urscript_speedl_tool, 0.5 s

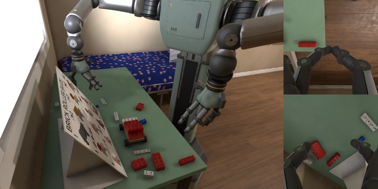R -303 438 819, 2 100 0, 96 -2 -27, 76, tips 0 -48 145, 23 98 134, 0 46 146, -23 102 129. L 257 398 494, 0 100 1, 95 0 31, 0, tips 0 10 144, 23 -90 139, 0 -4 146, -23 -91 139. Base. Camera 530, 3 50 86, 100 -5 0

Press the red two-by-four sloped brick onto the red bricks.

speedl(in_tool([-0.022, -0.046, 0.014, -0.01, -0.02, 0.71]), a=5) # right
rq_move(99) # right
set_thumb([0.000, 0.000, 0.000]) # right
set_index([0.000, 0.000, 0.000]) # right
set_middle([0.000, 0.000, 0.000]) # right
set_ring([0.000, 0.000, 0.000]) # right
speedl(in_tool([-0.001, 0.000, 0.000, 0.00, 0.00, 0.00]), a=5) # left
rq_move(255) # left
set_thumb([0.000, 0.000, 0.000]) # left
set_index([0.000, 0.000, 0.000]) # left
set_middle([0.000, 0.000, 0.000]) # left
set_ring([0.000, 0.000, 0.000]) # left
set_base([0.000, 0.000, 0.000])
